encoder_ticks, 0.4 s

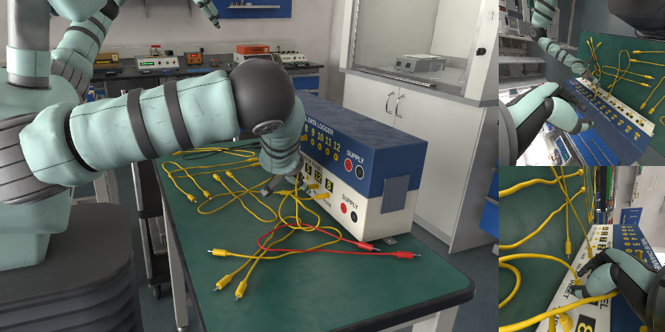R joints 114 44 -116 96 26 -19 51, 619 -14 54, 63 -3 -77, 11 99 4, 11, tips 12 23 104, 13 57 105, 5 37 62. L joints 151 83 -94 98 154 -96 -27, 470 219 432, 55 27 -79, 0 95 33, 8, tips 12 -25 104, 13 -54 105, 6 -37 63. Torso joints 178. Base. Camera 218 -733 458, 31 87 -39, 94 -34 -1
3344,2544,728,3139,2339,1836,2629,11,12,23,104,13,57,105,5,37,62,3766,2997,974,3166,3804,953,1746,8,12,-25,104,13,-54,105,6,-37,63,178,0,0,2048

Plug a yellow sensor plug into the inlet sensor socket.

3330,2558,754,3175,2332,1772,2646,8,12,24,105,13,54,105,5,37,62,3766,2998,974,3165,3804,952,1746,8,12,-24,105,13,-54,105,5,-37,62,177,0,0,2048
